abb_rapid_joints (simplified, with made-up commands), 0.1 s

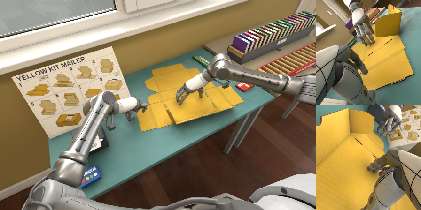R joints 41 28 -47 94 63 -61 -34, 640 -27 15, 16 3 -99, 10 99 4, 104, tips 9 -11 133, 25 108 136, 7 113 135, -11 113 131. L joints 30 51 -34 91 100 -53 -63, 639 249 20, 18 -25 -95, -20 94 -29, 24, tips 15 -23 122, 17 -79 123, 6 -47 80, -11 -43 71. Torso joints 647. Base. Camera 120 288 649, 64 -17 -75, -33 -94 -7
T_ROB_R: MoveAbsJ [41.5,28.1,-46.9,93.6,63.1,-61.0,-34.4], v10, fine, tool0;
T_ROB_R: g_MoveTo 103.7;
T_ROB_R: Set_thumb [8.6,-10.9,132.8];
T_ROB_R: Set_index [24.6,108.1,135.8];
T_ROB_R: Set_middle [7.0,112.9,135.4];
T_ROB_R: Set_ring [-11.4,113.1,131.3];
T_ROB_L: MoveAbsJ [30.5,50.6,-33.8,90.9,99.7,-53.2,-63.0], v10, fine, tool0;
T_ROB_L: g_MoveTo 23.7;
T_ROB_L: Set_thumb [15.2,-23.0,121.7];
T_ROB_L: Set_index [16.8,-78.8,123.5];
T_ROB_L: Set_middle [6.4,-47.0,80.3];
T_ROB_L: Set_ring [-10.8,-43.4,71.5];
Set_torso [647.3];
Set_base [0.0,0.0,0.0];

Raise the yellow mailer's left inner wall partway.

T_ROB_R: MoveAbsJ [41.1,27.5,-47.8,91.7,63.3,-60.7,-35.8], v100, fine, tool0;
T_ROB_R: g_MoveTo 89.8;
T_ROB_R: Set_thumb [10.7,0.7,135.8];
T_ROB_R: Set_index [27.5,98.0,138.1];
T_ROB_R: Set_middle [6.9,113.1,135.4];
T_ROB_R: Set_ring [-11.4,113.0,131.4];
T_ROB_L: MoveAbsJ [30.5,49.3,-34.6,89.6,98.4,-52.6,-63.6], v150, fine, tool0;
T_ROB_L: g_MoveTo 23.8;
T_ROB_L: Set_thumb [15.3,-22.8,121.7];
T_ROB_L: Set_index [16.3,-78.7,123.4];
T_ROB_L: Set_middle [6.4,-47.0,80.9];
T_ROB_L: Set_ring [-10.8,-44.0,71.2];
Set_torso [646.1];
Set_base [0.0,0.1,0.0];
